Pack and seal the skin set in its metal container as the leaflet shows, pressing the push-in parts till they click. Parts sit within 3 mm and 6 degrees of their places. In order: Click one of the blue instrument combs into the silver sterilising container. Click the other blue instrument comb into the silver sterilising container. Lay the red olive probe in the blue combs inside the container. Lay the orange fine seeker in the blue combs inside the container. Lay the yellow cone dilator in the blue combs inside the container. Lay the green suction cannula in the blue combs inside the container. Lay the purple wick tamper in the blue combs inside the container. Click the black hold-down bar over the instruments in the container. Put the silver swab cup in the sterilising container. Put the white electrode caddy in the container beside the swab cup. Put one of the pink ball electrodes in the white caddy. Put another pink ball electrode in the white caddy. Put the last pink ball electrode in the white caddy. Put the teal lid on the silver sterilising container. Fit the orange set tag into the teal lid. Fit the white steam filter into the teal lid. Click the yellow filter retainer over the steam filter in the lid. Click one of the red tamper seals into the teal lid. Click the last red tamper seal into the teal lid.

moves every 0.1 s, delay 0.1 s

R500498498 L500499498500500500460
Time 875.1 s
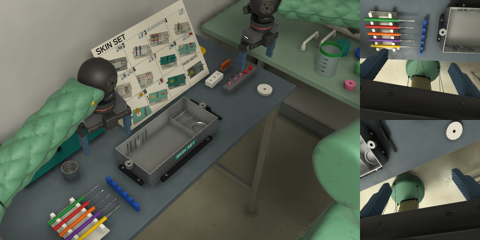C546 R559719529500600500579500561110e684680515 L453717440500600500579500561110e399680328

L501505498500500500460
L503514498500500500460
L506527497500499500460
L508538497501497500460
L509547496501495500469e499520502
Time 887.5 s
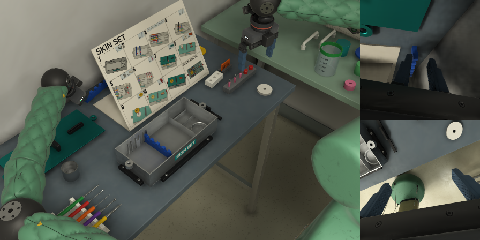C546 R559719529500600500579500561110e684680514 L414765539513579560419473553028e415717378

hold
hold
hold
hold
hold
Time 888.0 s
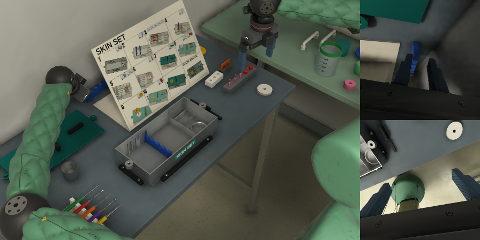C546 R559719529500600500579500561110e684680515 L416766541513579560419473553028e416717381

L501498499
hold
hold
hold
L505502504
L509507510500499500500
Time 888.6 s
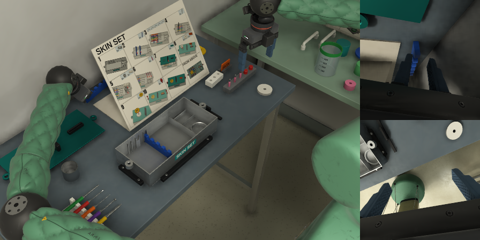C546 R559719529500600500579500561110e684680514 L416766542513579560419473553028e416717381

L511509514
L510509514
L510507512
L509506511
L507503509
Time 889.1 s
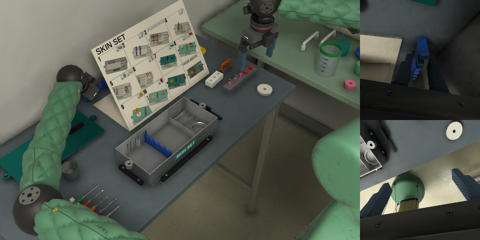C546 R559719529500600500579500561110e684680515 L421771550512579560419473552028e421719388

L506502507
L503500503
hold
hold
L500497499501500500472
hold
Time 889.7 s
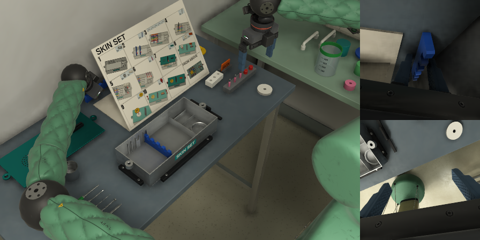C546 R559719529500600500579500561110e684680515 L424773553512579560419473552028e423720392

L500498498
hold
hold
hold
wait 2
L497492494
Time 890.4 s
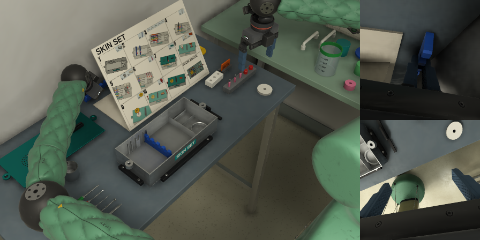C546 R559719529500600500579500561110e684680515 L424772553512578561419473552010e423720392

L493486487
L486484476e490492487
L480486466e485494477
L478487460e484500473
L481488460
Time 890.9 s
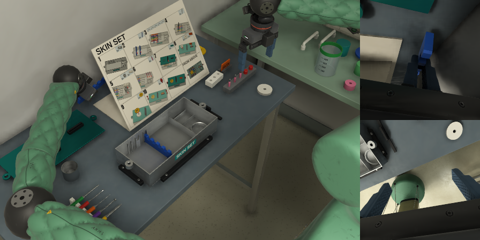C546 R559719529500600500579500561110e684680515 L418767543512578561419472552010e417716382

L486487457
L494486454499498500500
L505484450499493499500
L517482449499488497500
L523483451498480496500e490499467
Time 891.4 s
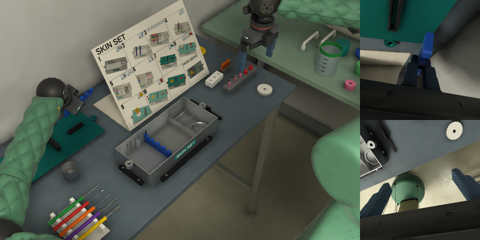C546 R559719529500600500579500561110e684680514 L413761520509579561416473548010e406713359

L526484455497473495500
L528487460498470494500
L528488462499470494500
L531489463499469493500
L534490465500469493500
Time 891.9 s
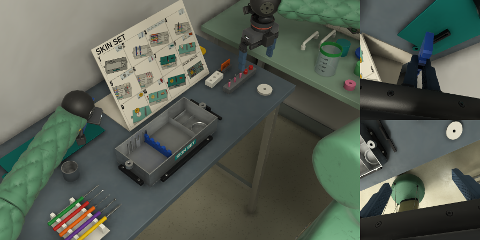C546 R559719529500600500579500561110e684680514 L427753496488581558402482504010e401711342

L536492467501468494500e502505508
L538493470502469494500e504505516
L542495473502469494500
L544497476503470495500
L547498477503474497500
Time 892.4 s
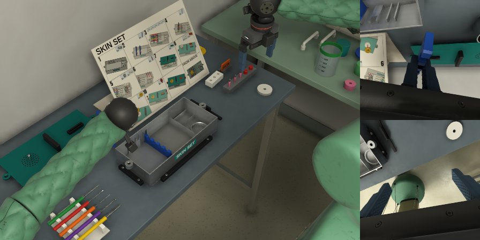C546 R559719529500600500579500561110e684680515 L447749479467582547414494449010e402713344

L549499478502480498500
L545503481501488498500e511511529
L539508485501495499500
L529511490
L521512495
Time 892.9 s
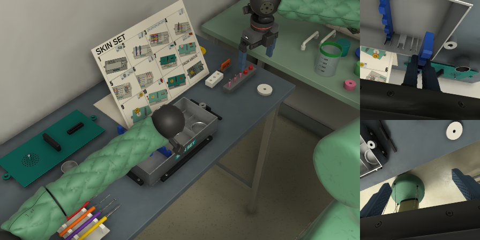C546 R559719529500600500579500561110e684680515 L471751469457582538434500425010e407719358

L511507497
hold
hold
L500499499
hold
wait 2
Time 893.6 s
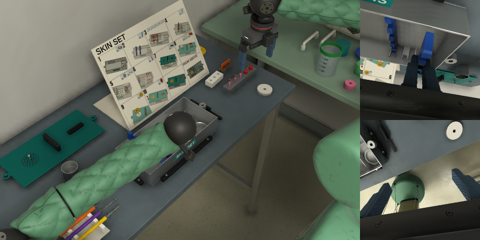C546 R559719529500600500579500561110e684680515 L476755468457582538434500425010e409722361

L499499499
hold
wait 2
L500500499
L500501499
L500502499
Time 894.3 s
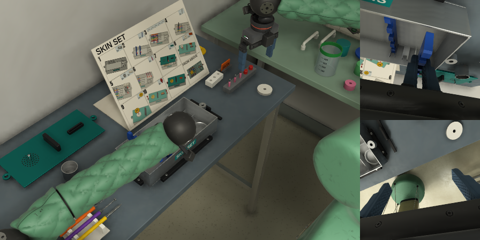C546 R559719529500600500579500561110e684680515 L476755468457582538434500425010e409722361

L500503498
L500504498
L500505499
L499504499
L499504499
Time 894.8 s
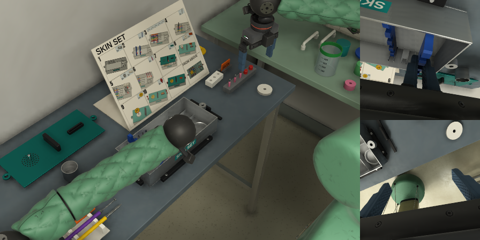C546 R559719529500600500579500561110e684680515 L476758468457582538434500425010e409724361

L500504498
L501504498
L500504498
L500504499
L500502499
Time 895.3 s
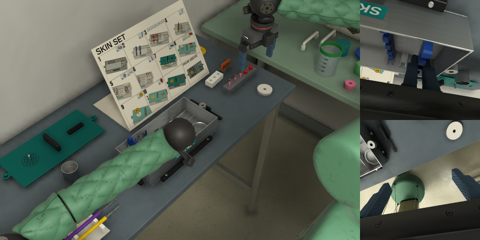C546 R559719529500600500579500561110e684680515 L476761468457582538434500425010e409725360

hold
hold
L500505498
L500511498
L500513499e502506501
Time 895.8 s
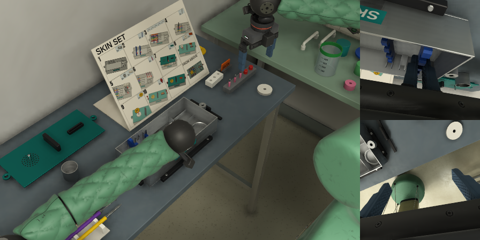C546 R559719529500600500579500561110e684680515 L476764468457582538434500425010e409726360

L500512499e502505501
L500512499e502506501
L500512499
L500510499
L500507498
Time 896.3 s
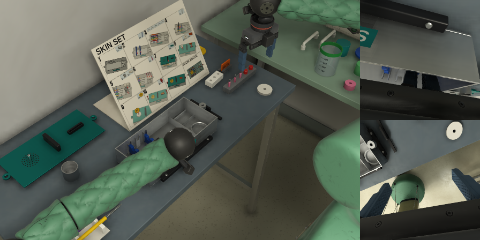C546 R559719529500600500579500561110e684680515 L476771468457582538434500425010e410729359

L500506498
L500509498
hold
hold
L500505499
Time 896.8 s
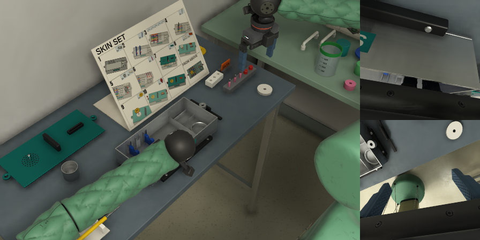C546 R559719529500600500579500561110e684680515 L476771468456581539434500425010e410730359

L500502499499500499511
L500501499
hold
hold
hold
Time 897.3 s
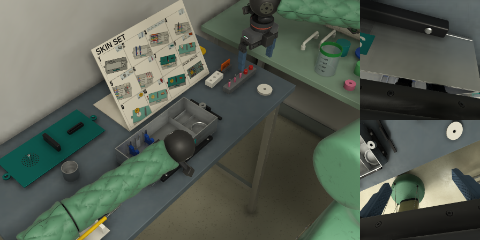C546 R559719529500600500579500561110e683680515 L476772468457582538434500425021e410731359

hold
L500498498
hold
hold
L504491495
L508481491
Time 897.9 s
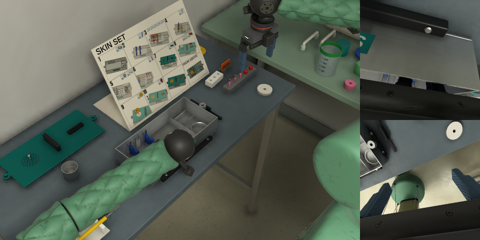C546 R559719529500600500579500561110e684680515 L476772468457582538434500425021e410731359

L507472492500501500500
L502465493499504499500e495481500
L494459491497509497500
L487460487495516496496
L479467481493523495500
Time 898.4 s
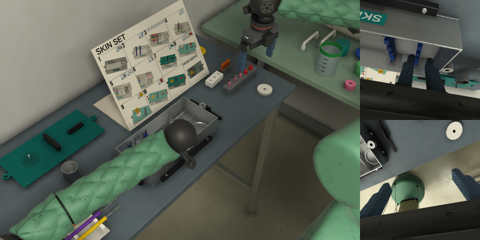C546 R559719529500600500579500561110e684680515 L477757465461583539429500430021e407722357

L472476475491529494500
L469487471489531494500
L467495469488532495500
L467500470488532496500
L465502469488532498500e497488459
